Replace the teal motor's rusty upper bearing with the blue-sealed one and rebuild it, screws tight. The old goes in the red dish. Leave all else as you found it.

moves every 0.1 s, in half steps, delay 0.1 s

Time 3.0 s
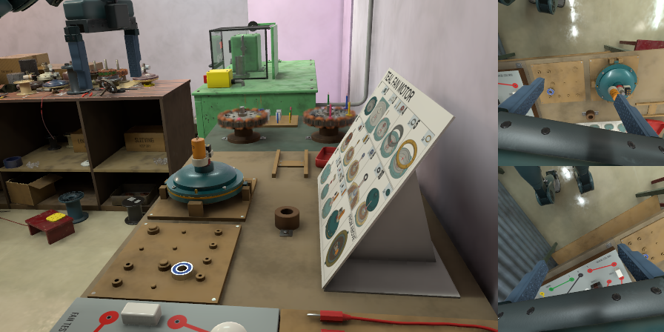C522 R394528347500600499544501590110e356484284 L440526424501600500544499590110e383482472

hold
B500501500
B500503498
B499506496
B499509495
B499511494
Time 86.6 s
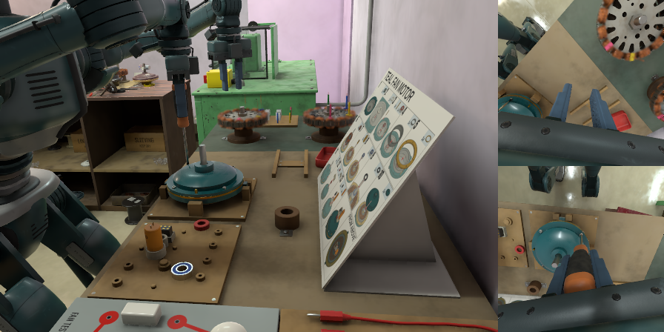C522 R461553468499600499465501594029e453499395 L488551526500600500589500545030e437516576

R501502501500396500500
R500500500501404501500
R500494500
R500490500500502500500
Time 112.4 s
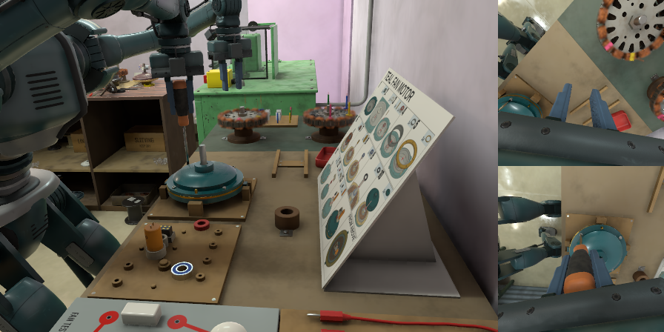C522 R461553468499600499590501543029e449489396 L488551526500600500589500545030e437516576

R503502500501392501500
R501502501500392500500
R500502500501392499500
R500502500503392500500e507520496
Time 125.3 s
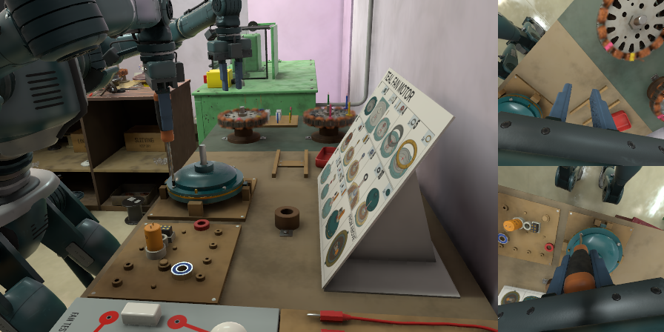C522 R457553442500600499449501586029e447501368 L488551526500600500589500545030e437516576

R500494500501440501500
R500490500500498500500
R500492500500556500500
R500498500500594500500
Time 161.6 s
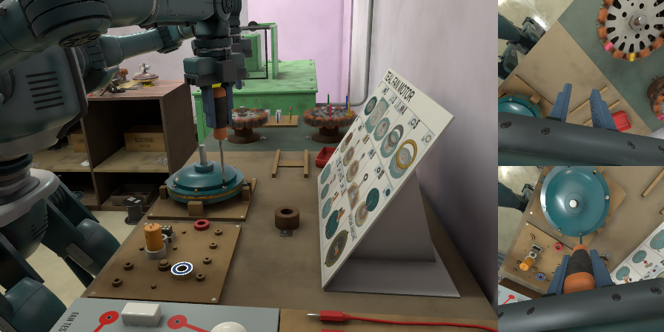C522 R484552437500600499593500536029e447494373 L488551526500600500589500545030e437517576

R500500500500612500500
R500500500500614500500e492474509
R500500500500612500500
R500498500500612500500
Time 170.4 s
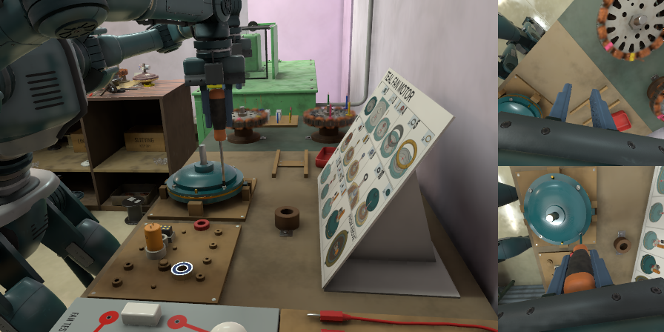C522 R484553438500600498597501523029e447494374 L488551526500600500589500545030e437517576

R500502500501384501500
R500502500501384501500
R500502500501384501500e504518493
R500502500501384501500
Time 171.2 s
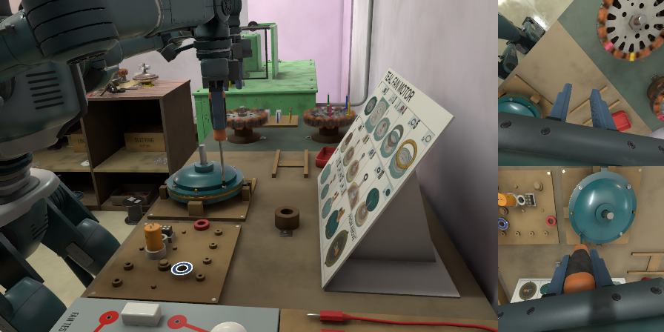C522 R484552438500600499496501600029e449500372 L488551526500600500589500545030e437516576

R500496500500594500500e494480503
R500500500500610500500
R500500500500612500500
R500498500500614500500
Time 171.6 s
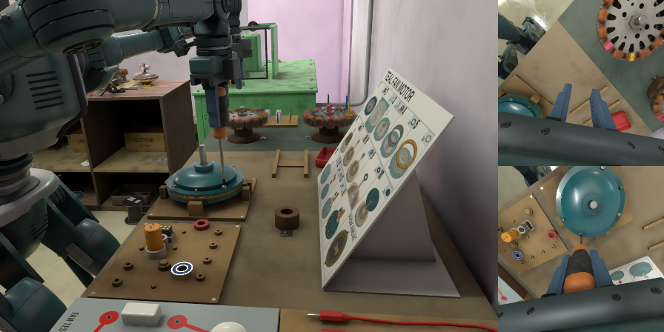C522 R484552438500600499557501582029e448497373 L488551526500600500589500545030e437516576

R500498500499614499500e493478504
R500500500499614499500
R500500500501612499500
R500500500501614499500e492476506
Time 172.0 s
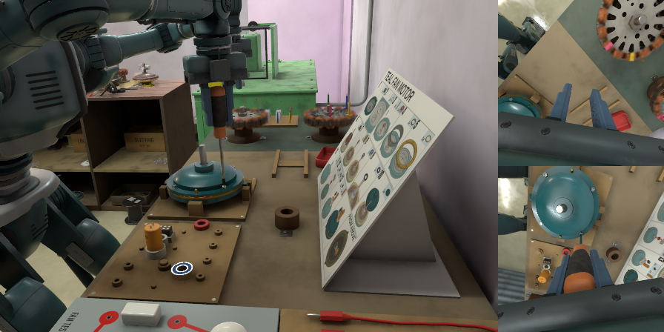C522 R484552438500600498599500513029e446493374 L488551526500600500589500545030e437516576

R500500500500614500500
R500500500500614500500
R500500500500612500500
R500498500499612499500e489470514
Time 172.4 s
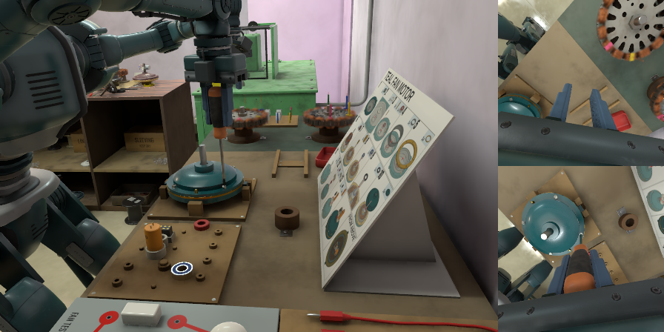C522 R484552437500600499576500435029e445488375 L488551526500600500589500545030e437516576

R499498501500612500500
R499500501500614500500
R500500500500614500500
R500500500499612499500e485470519
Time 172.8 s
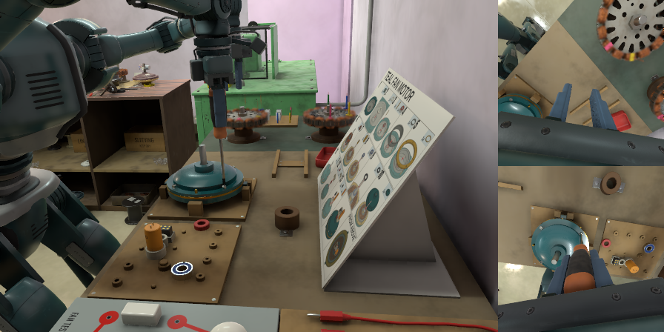C522 R484552438499600499492499400029e442482378 L488551526500600500589500545030e437516576

R500500500499612499500
R500500500500612500500
R500498500500614500500
R500500500500614500500e484468526
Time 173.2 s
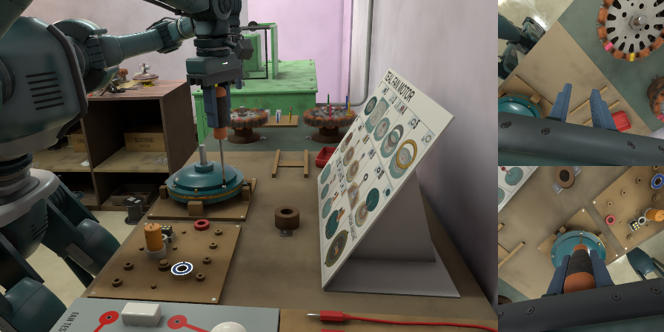C522 R484552437499600499421499439029e439476382 L488551526500600500589500545030e437517576

R500500500500606500500
R500506500500576500500
R500510500500542500500
R500508500500516500500
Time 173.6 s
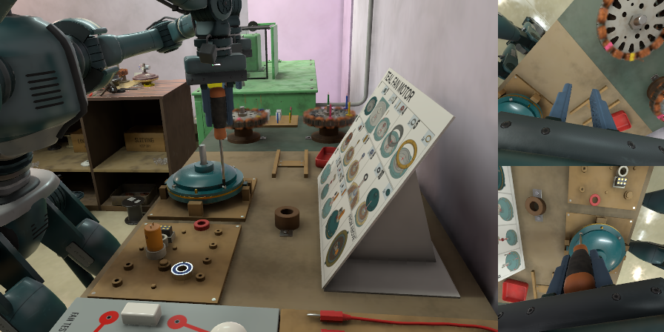C522 R484553437499600500400499492029e437472386 L488551526500600500589500545030e437516576

R500504500500504500500
hold
hold
R500504500500452500500
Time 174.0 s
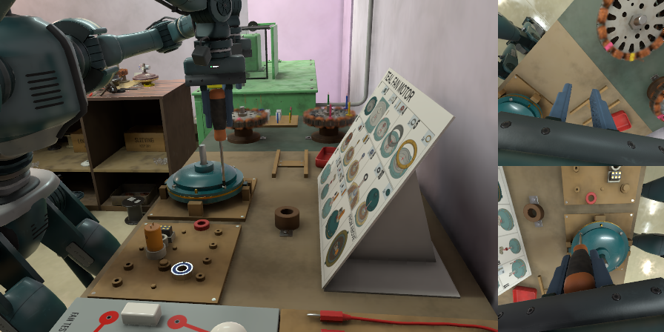C522 R484553438500600500400500495029e437472387 L488551526500600500589500545030e437516576

R500504500500406500500
R500504500501386501500
R500504500501384501500
R500504500501384501500
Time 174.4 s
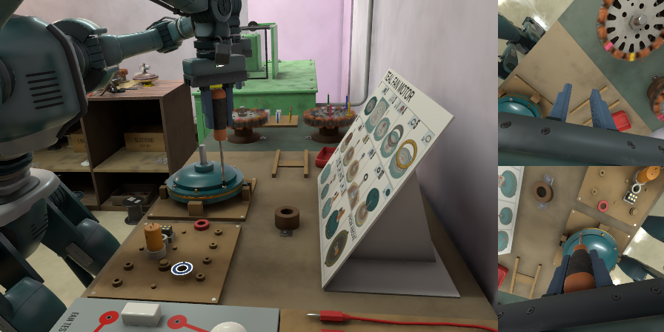C522 R484553438499600499423499436029e440477382 L488551526500600500589500545030e437516576

R501504499501384501500
R501504499501384501500
R500504500501384501500e511526486
R500504500501384501500
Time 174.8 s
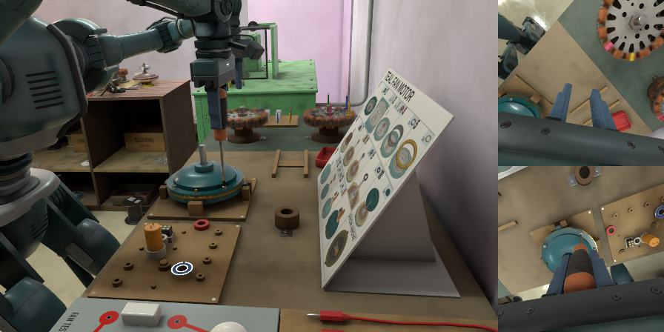C522 R484553438499600499506499400029e443483378 L488551526500600500589500545030e437517576

R500504500500384500500
R501504499501384501500
R501504499501384501500
R501502499501384501500
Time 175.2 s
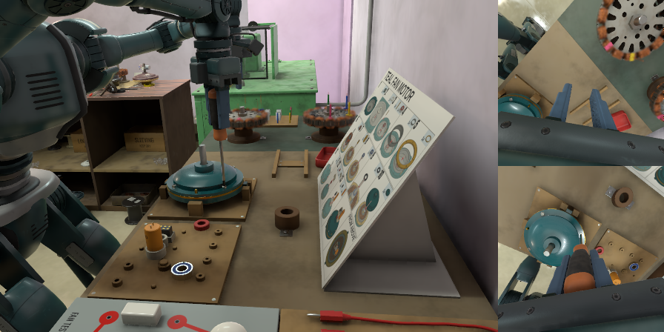C522 R484553438499600498578499437029e445489376 L488551526500600500589500545030e437517576

R501502499501384501500e507522490
R501502499501384501500
R500502500500384500500
R500502500500384500500
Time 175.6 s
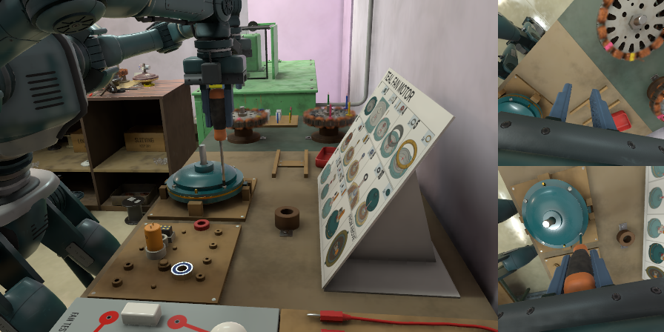C522 R484553438500600498599501517029e447494374 L488551526500600500589500545030e437517576

R500502500501386501500e505520491
R501502499501386501500
R501502499501386501500
R500502500501388501500
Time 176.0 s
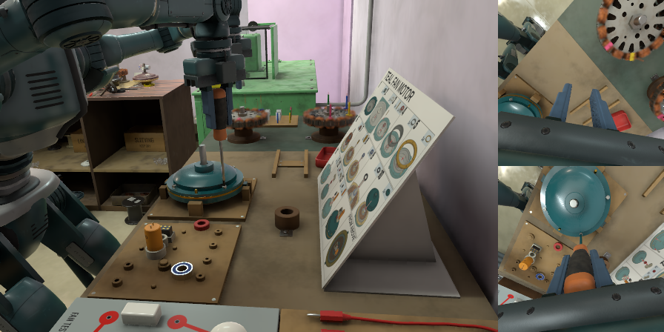C522 R484553438500600498561501579029e448498373 L488551526500600500589500545030e437516576

R500500500500396500500
R500496500500442500500
R501490501500500500500e497490503
R501492501500556500500e494482503
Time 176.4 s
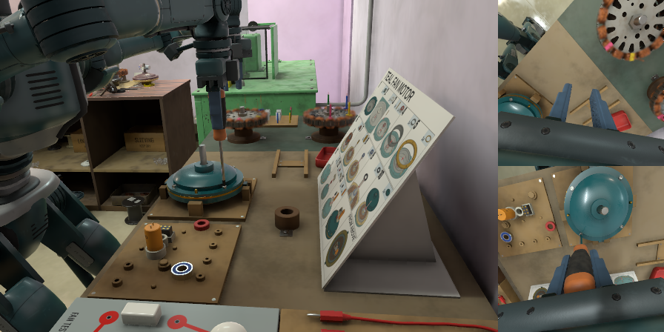C522 R484552437500600499511501599029e448499372 L488551526500600500589500545030e437516576

R500496500500594500500e494480503
R500500500500610500500
R500498500500612500500
R500500500501612499500
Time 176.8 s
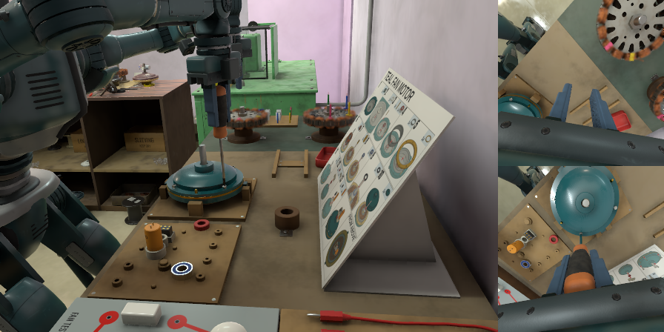C522 R484551438500600499577501563029e448496373 L488551526500600500589500545030e437516576

R500500500501614499500e492476503
R499500499500614500500
R500498500500614500500
R500500500500614500500
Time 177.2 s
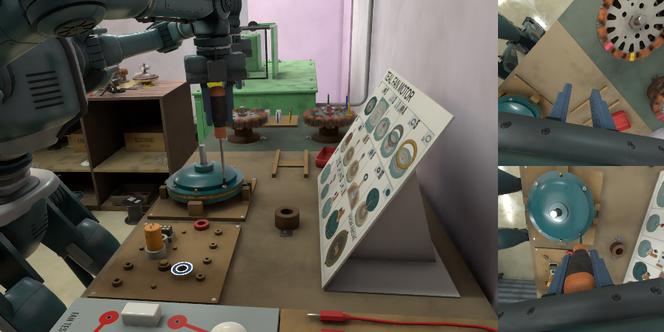C522 R484551438500600499599500485029e446491374 L488551526500600500589500545030e437516576

R500500500500612500500e492474512
R500500500499612499500
R500498500499612499500
R499500501500612500500
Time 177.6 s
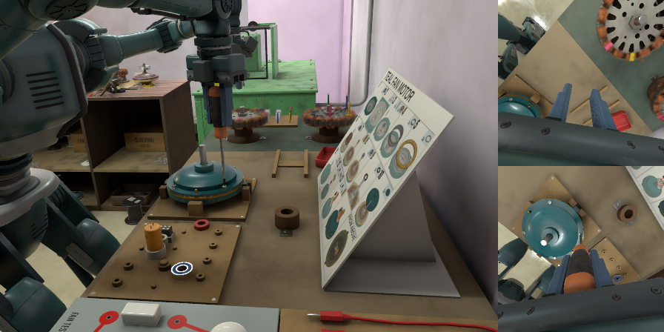C522 R484552438500600499564499423029e444486376 L488551526500600500589500545030e437516576

R500500500500614500500
R500500500500614500500e488472516
R500500500500614500500
R499498501500614500500
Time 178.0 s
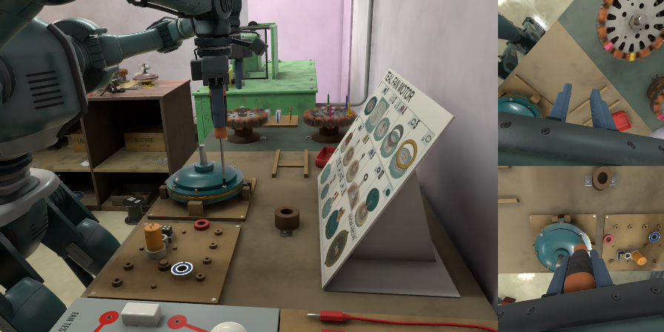C522 R484552438499600499475499403029e442481379 L488551526500600500589500545030e437516576

R500498500499614499500
R500500500499614499500e484468523
R500500500500612500500
R500500500500612500500
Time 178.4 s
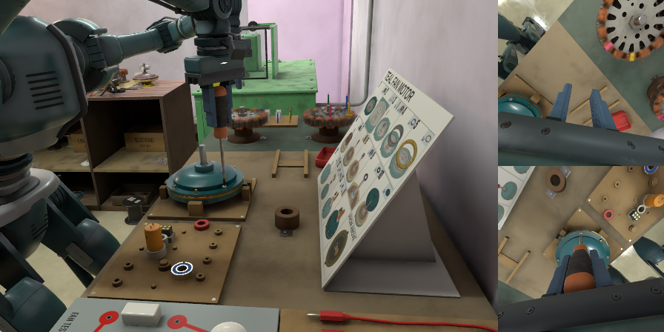C522 R484551438499600499417499445029e438474383 L488551526500600500589500545030e437516576

R500502500500608500500
R500506500500578500500
R499510501500540500500
R499506501500516500500
